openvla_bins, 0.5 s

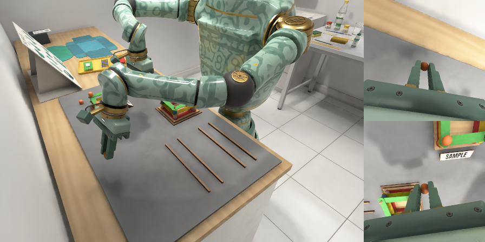R -154 -133 857, 2 77 63, -67 -46 58, 17. L -210 88 613, -25 88 40, -68 -45 57, 17. Base. Camera 550, -2 -78 -63

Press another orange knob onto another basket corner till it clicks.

204 159 91 128 128 128 18 128 115 117 128 128 128 18 128 128 128
